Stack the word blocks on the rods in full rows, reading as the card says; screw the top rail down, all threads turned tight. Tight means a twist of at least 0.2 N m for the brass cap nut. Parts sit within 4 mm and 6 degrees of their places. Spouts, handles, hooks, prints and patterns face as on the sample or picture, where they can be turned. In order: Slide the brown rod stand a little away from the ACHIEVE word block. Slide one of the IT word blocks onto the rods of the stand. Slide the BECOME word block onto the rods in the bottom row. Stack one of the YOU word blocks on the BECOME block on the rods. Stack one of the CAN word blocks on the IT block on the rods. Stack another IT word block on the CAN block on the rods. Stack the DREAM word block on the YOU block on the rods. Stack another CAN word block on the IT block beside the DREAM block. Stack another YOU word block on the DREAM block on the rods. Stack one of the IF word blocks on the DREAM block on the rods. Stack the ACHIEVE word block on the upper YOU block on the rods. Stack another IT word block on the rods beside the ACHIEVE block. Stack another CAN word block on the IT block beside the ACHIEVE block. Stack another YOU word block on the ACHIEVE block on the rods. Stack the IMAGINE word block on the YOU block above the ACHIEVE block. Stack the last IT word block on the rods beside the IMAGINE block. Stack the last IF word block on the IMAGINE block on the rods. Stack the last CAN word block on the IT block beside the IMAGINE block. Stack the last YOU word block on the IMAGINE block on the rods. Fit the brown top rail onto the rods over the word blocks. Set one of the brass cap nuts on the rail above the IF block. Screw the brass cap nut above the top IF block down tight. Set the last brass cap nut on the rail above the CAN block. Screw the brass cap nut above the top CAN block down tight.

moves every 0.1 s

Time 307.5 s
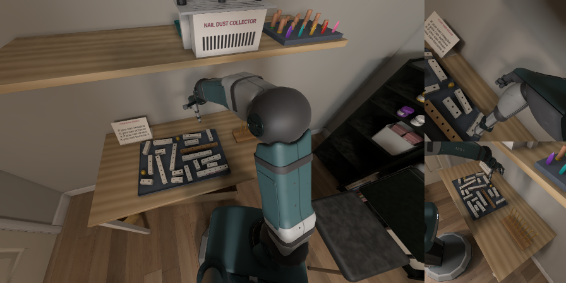C553 R479631392500600500458500591096t515488623i521606624m504606625e529545293 E509553

hold
R500502500
R500508500e500508500
R500516500e500516500
R500523500e500522500
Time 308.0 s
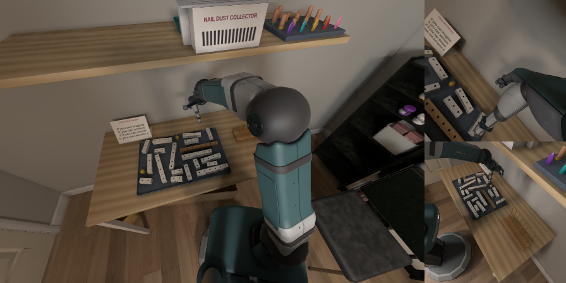C553 R479632392500600500458500591096t515488623i521606624m504606625e529544294 E509553

R500527500e499523501
R500525500e500523501
R500522500e500522500
R501521500e500522500
R501522500e500522500
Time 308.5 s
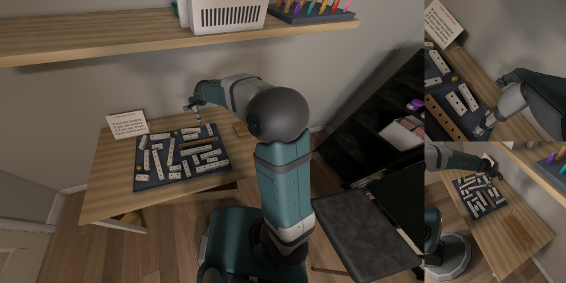C553 R479633392500600500458500591096t515488623i521606624m504606625e528545294 E509553

R500521500e500522500
R500521500e500522500
R500519500e500521499
R500515500e501520498
R500508500e501512498
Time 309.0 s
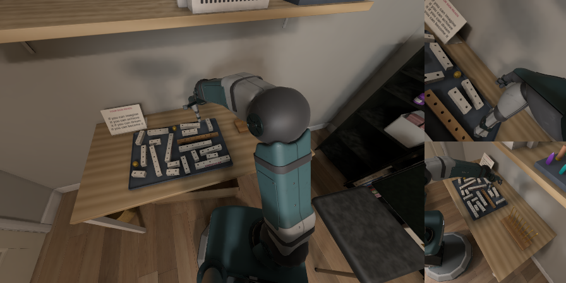C553 R479632392500600500458500591096t515488623i521606624m504606625e529545294 E509553

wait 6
Ri501500500m501500500
Ri502500500
Rm502500500
hold
hold
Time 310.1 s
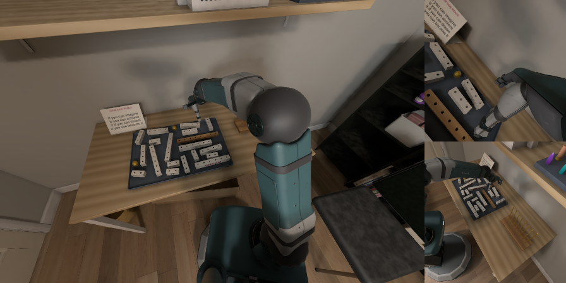C553 R479631392500600500458500591096t515488623i524605624m506606625e529545294 E509553

Ri501500500
hold
R501499500t500503501i500496501m500496500
R507496499500501500500t500511501i500485501m500488500
R516492498500503500500t500511501m500488500
R528486497500505500500t500513500i500489500m500488500
R539481497500506500500t500511500i500489500m500488500
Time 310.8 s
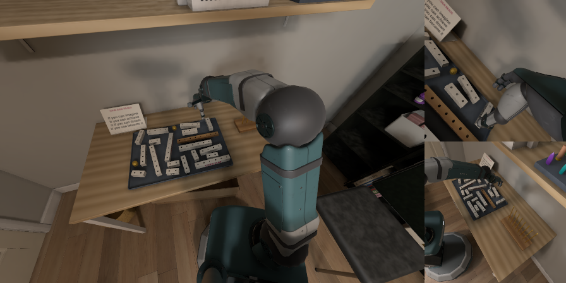C553 R487627391500600500463500593074t515502624i524589626m506592625e532543291 E509553

R547477496500508500500t500512500i500488500m500488500
R550476495500508500500t500513500i500489500m500488500
R550476494500509500500t500511500i500490500m500488500
R550476493499509500500t500510500i500495500m500495500
R550475493499509499500t500502500i500496500m500495500
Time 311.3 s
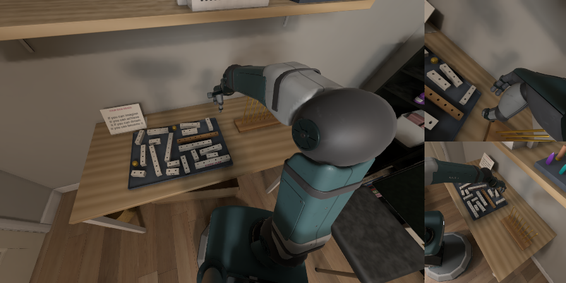C553 R512615388499600500478500597042t515519625i524574626m506576625e541536279 E509553

R551475492500509499500t500503500m500497500
R551475491500510500500t500501500i500498500m500499500
R550476490500510500500t500508499i500495499m500496499
R547481491499509499500t500502500i500499500m500499500
R543486491499508499500i500501500
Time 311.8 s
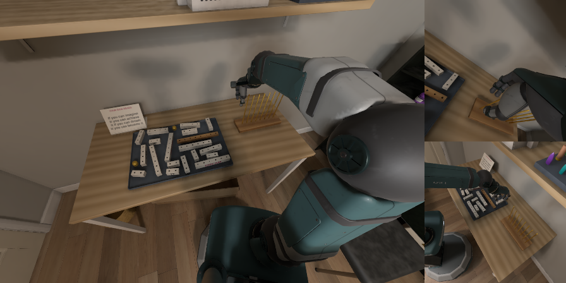C553 R536603383500600500494500600034t515523624i524571625m506572625e546533268 E509553

R542496491500508500500
R542506490500509500500
R537515491500508500500
R529521493500506499500
R519531495
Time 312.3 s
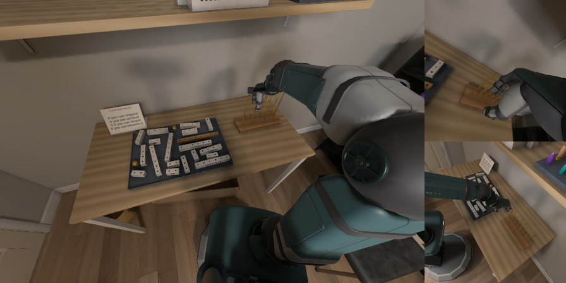C553 R553609378500600500507500600036t515522624i524572625m506572625e548533264 E509553

R510541497500502500500
R504549499500501500500
R501553500
R501555500
R500555500
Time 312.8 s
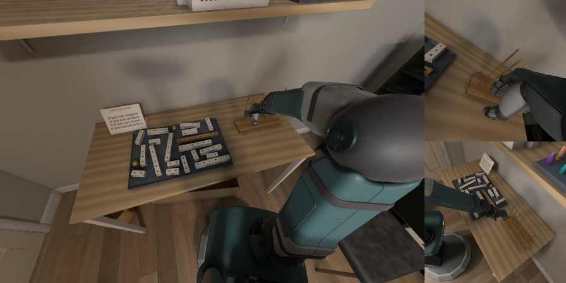C553 R554635378500600500508500600036t515522624i524572625m506572625e549534273 E509553

R500554500
R500552500
R500546500
R500537499
R500526500
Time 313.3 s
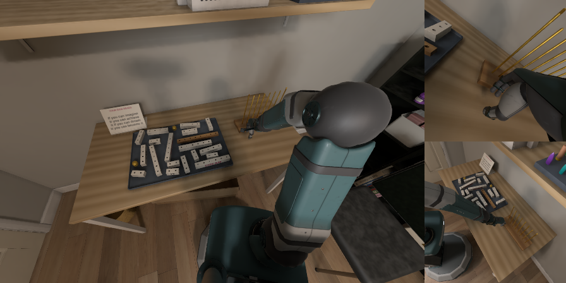C553 R554659378500600500508500600036t515522624i524572625m506572625e551540289 E509553

R500517500
R500508500
hold
hold
R499501503
R498502507
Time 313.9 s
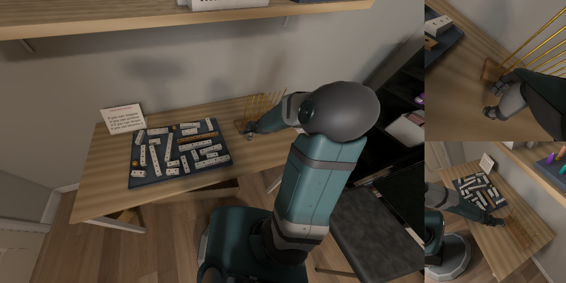C553 R554662378500600500508500600036t515522624i524572625m506572625e551542293 E509553

R498503509500499500500
R498503510
R496502510500499500500
R494501511500499500500
R493501512500498500500m501503501
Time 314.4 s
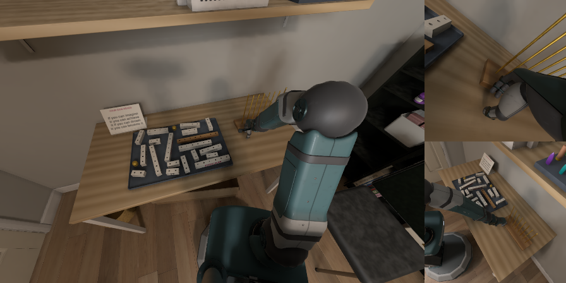C553 R553663383500600500507500600033t515522624i523571625m505568624e551544297 E509553

R491501513m502506502
R490501514500498500500i501505501m502509502
R490502515499497500500i501506501m502511502
R489502516i502507501m502513503
R489502516500498500500i502508501m502514503
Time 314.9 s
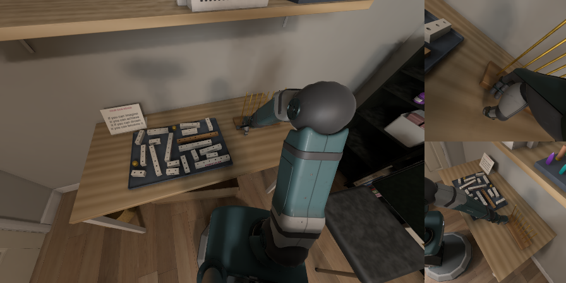C553 R550663389500600500504500600030t515521625i523567625m506566623e550546300 E509553

R489503516500498500500i502510501m502515503
R491503513499498500500
R491503515499498500500m502513503
R490503516
R492503513499498500500i500499500m501511502
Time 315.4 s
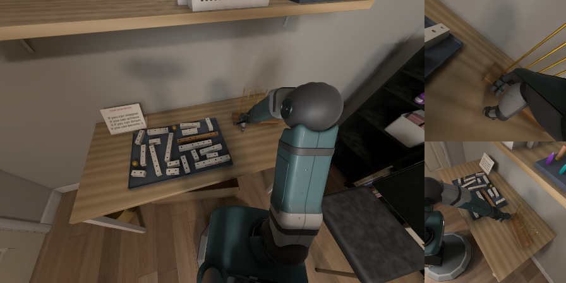C553 R547663395500600500502500600037t515521625i525576626m507572625e549549303 E509553

R493503512i499497500
R493503513
R493502511m501515503
R494499505m501517503
R495495499m501518503
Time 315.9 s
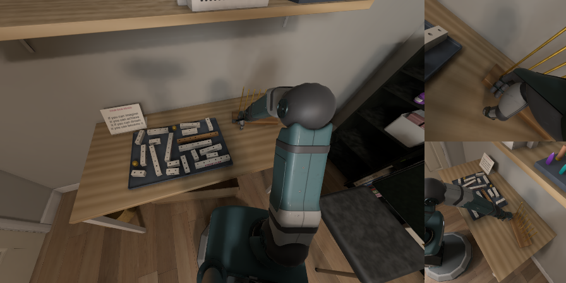C553 R545662399500600500501500600034t515521625i524572626m506568624e548550306 E509553

R497489493m501517503
R498485489
R498485488m500499500
R499488490m499490499
R500494495m499488498
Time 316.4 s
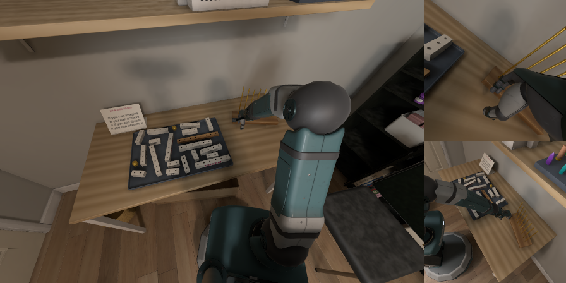C553 R544656394500600500501500600042t515521625i524572626m507583627e548545299 E509553

hold
R500500500m500496499
hold
E501500
E512500
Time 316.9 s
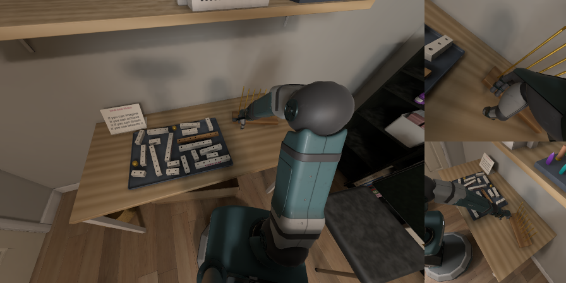C553 R545655393500600500501500600037t515521625i524573626m506573625e548545298 E509553

E532500
E559499
E588499
E615498
E638498
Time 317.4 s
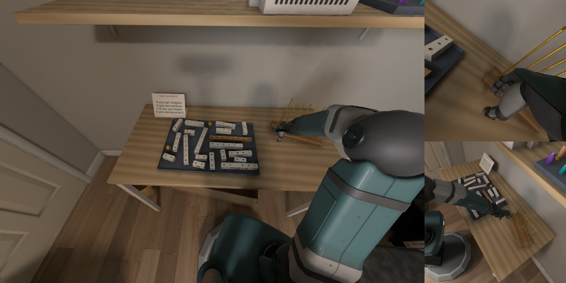C553 R593655371500600500532500595037t515521625i524573626m506573625e567545280 E527553

E657497
E670497
E677497
E677498
E671498
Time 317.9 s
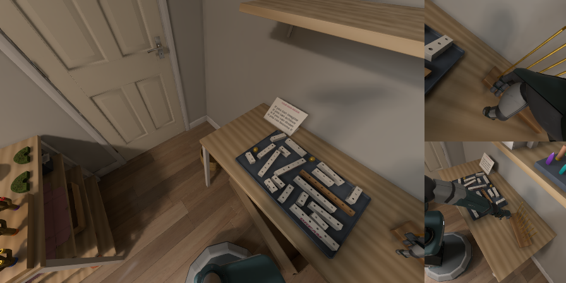C552 R669656233500600500596500527037t515521625i524573626m506573625e579545203 E583552

E659498
E641498
E619498
E592499
E562499
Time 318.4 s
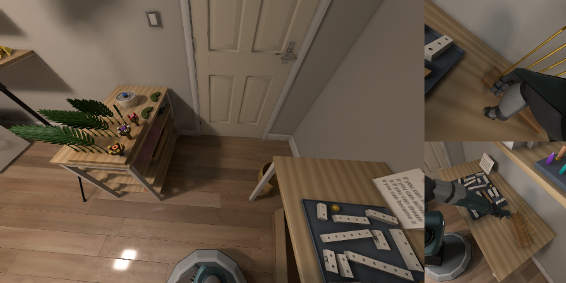C552 R635656127500600500592500461037t515521625i524573626m506573625e545546160 E622552

hold
hold
hold
hold
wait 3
E495500
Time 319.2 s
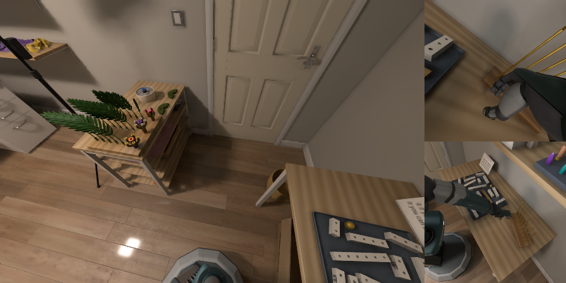C552 R626656116500600500589500454037t515521625i524573626m506573625e539546156 E626552

E478499
E451498
E419497
E389497
E363496
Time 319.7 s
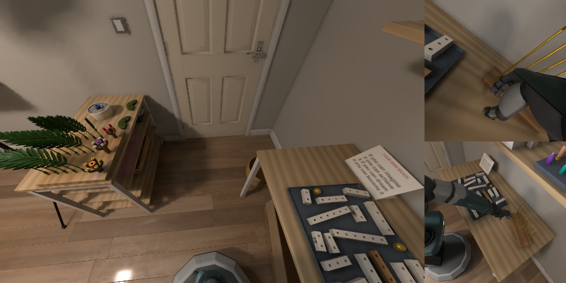C551 R657656166500600500599500487037t515521625i524573626m506573625e562546174 E606551

E345495
E335495
E334495
E342495
E358495
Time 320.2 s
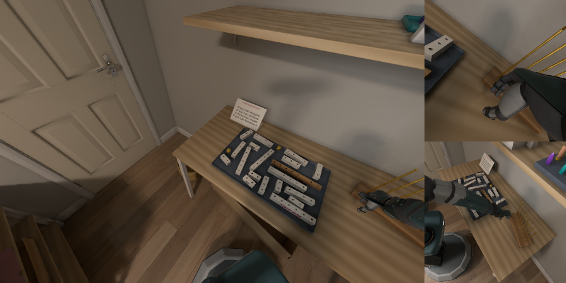C550 R657657292500600500580500560037t515521625i524573626m506573625e583546232 E562550

E382496
E412497
E446498
hold
hold
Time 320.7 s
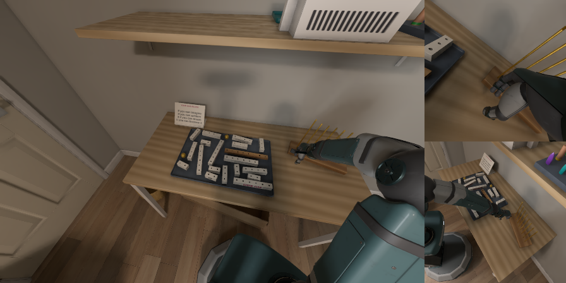C549 R613657355500600500545500589037t515521625i524573626m506573625e573547268 E536549

hold
hold
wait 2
R500495500t500504500i500496500m500496500
R500491500t500507499i500496499m500496499
R500492500t500503500i500497500m500497500
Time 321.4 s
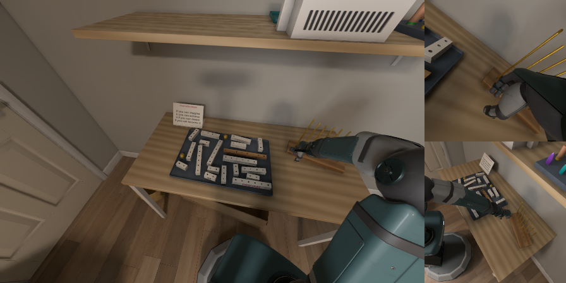C549 R612655356500600500545500589029t515526624i524569625m506569625e573546268 E535549

Rt500508498i500496499m500496499
Rt500499500i500500501m500500501
Ri500501500
Rm500501500
B500500495
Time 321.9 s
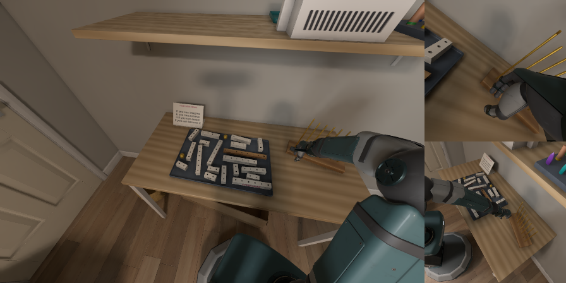C549 R612655356500600500545500589029t515526624i524569625m506569625e572546268 E535549

B500500487
B500500477
B500500468
B500500459
R501500500 B500500450
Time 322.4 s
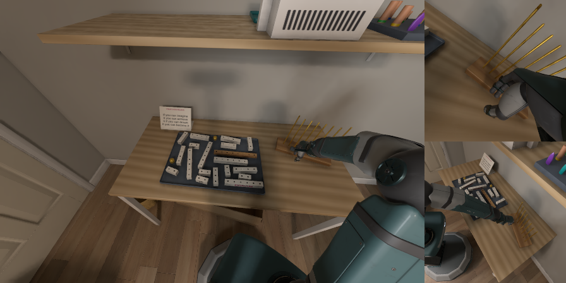C549 R612655356500600500545500589029t515525624i524569625m506568625e572546268 E535549

R501500499 B500500443
R501500499 B500500436
B500500431
B500500425
B500500421
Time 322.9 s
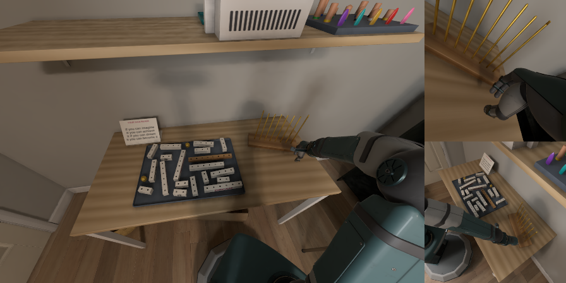C549 R613655356500600500545500589029t515525624i524569625m506569625e571546268 E535549

B500500417
B500500416
R501500500 B500500415
B500500415
B500500416
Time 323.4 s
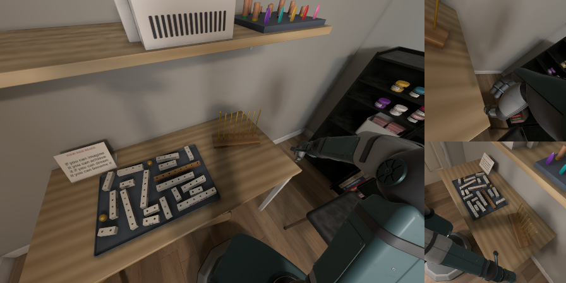C549 R613655356500600500545500589029t515525624i524569625m506569625e573546268 E535549

B500500418
B500500422
B500500426
B500500432
B500500438
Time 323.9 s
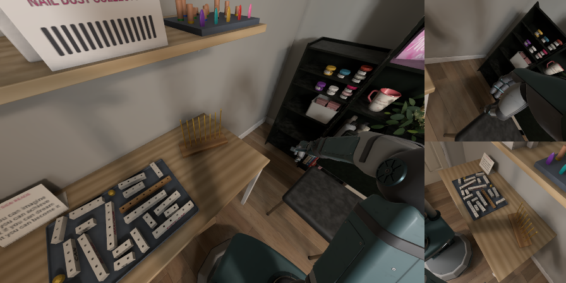C549 R613655356500600500545500589029t515525624i524569625m506569625e571546268 E535549

B500500445
R499500500 B500500452
B500500461
B500500470
R500499500 B500500480
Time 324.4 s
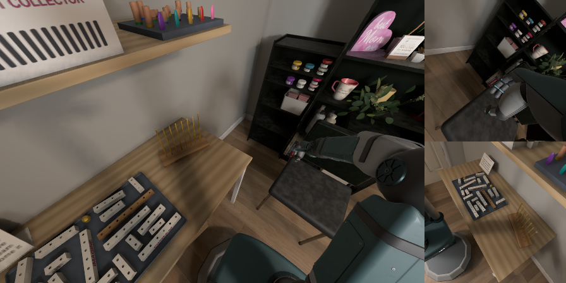C549 R612655356500600500545500589029t515525624i524569625m506569625e573546268 E535549

B500500489
R499500500 B498500498
B491500507
B480500516
B468499525
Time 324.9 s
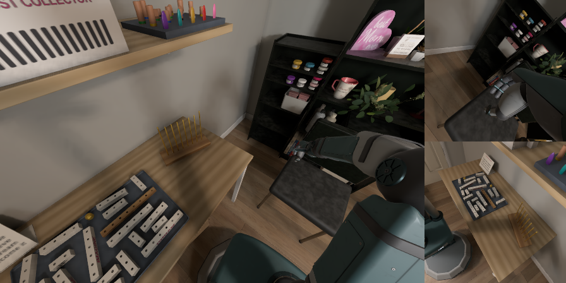C549 R612655356499600500545500589029t515525624i524569625m506569625e572546267 E535549

R499498499 B459499532
R499499500 B450498537
B443498542
B437497547
B433497550
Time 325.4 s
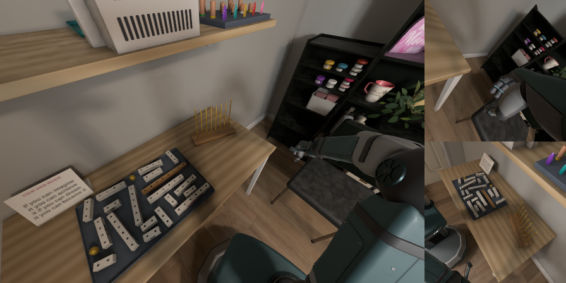C549 R612655356500600500545500589029t515525624i524569625m506569625e576546270 E535549

R500500500500499500500 B431497552
B430497552
B431496553
B433497550
B438497545
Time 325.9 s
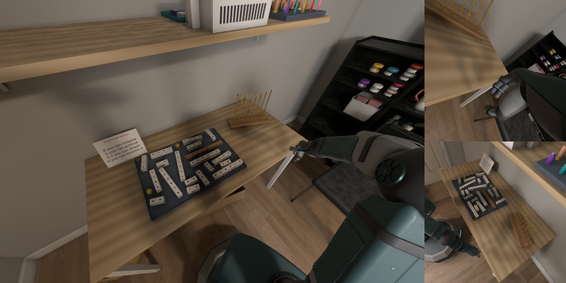C549 R612655356500600500544500590029t515525624i524569625m506569625e575546270 E535549

B444498541
R500500500500500500500 B452498537
B460498529
B470499522
B481499513
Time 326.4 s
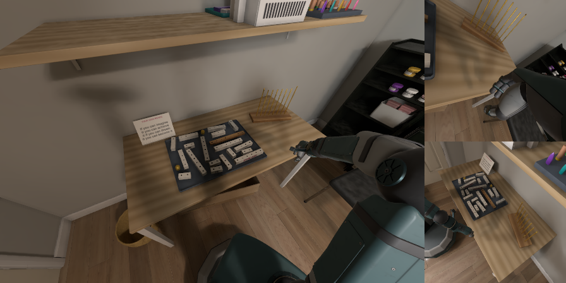C549 R612654356500600500544500590029t515525624i524569625m506569625e574546269 E535549

R502501500 B491499505
hold
hold
hold
hold
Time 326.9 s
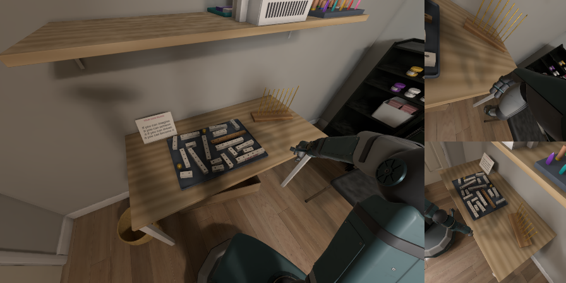C549 R612655356500600500544500590029t515525624i524569625m506569625e573546268 E535549

hold
hold
R490500500500498500500 B500500500
R478499501501496500500
R463498501502494500500
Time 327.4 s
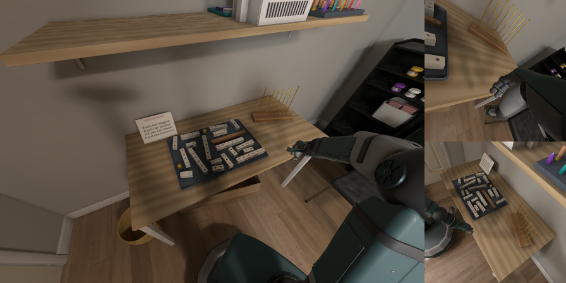C549 R606654356500600501541499591029t515525624i524569625m506569625e571545267 E535549

R452498501502492500500
R445498501503490500500
R443498500503489500500
R442498499502489500500
R441498497502489501500
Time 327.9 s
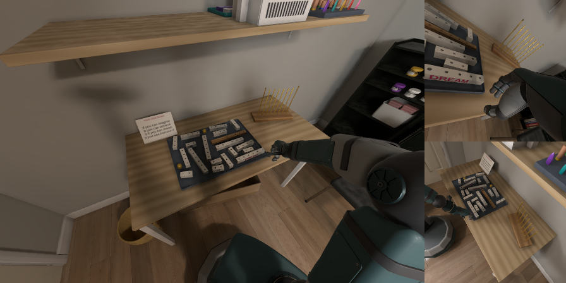C549 R579653356501600505524495597029t515525624i524569625m506569625e562542263 E535549

R441498497503489501500
R441498496503489501500
R441498495502488501500
R441498493502488501500
R441497492503488501500
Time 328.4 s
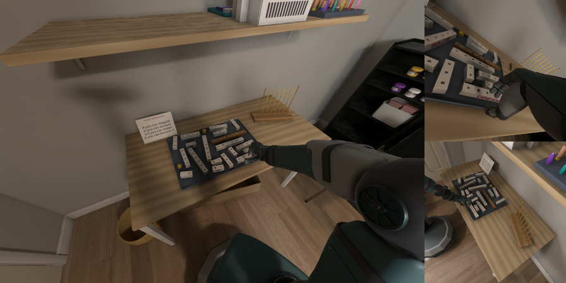C549 R550652354498600510503490599029t515525624i524569625m506569625e554539259 E535549

R441498491503488502500
R441498490502488502500
R442498490502488502500
R447498490502489502500
R453500490502490502500
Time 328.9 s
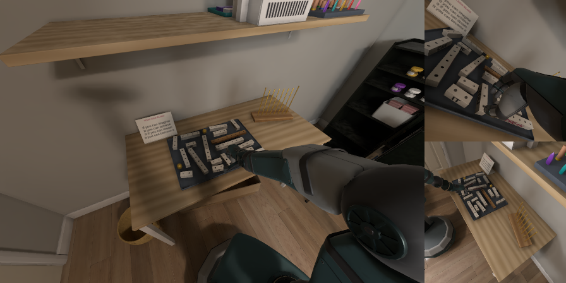C549 R522651349494599513483486598029t515525624i524569625m506569625e547539257 E535549

R464507491501493502500
R475514493501495501500
R486514497
R494511499
R498505499
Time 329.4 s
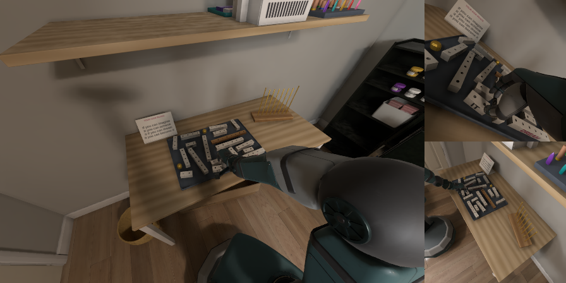C549 R513657347492599514477484596029t515525624i524569625m506569625e543540260 E535549

R499502499
R499500500500500500500
hold
R500501500
R500505499
